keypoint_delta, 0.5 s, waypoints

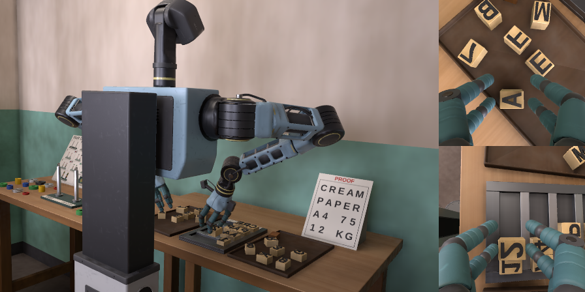R -11 416 1254, -27 91 33, 60 -11 79, 35, tips 19 -26 131, 19 26 131, -19 26 131, -19 -26 131. L -197 427 1512, 40 91 4, 10 0 -99, 47, tips 19 32 131, 19 -31 131, -19 -32 131, -19 31 131. Base. Camera 484, 0 12 99, 100 -4 0

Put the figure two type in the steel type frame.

R502511499504500503499501496t500500500i500500501m500495499r500505499 L500507500501499495500499504t500500500i500499500m500500500r500500500 B500500500
